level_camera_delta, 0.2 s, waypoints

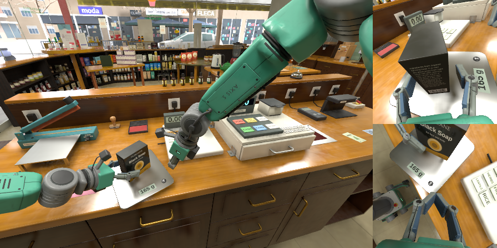R -47 398 398, -35 92 16, 42 0 91, 0. L -216 439 425, 52 43 74, 82 0 -58, 84. Base. Camera 442, 0 51 86, 100 0 0

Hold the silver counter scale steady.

R495507501 L492494488500500500500 B500500500
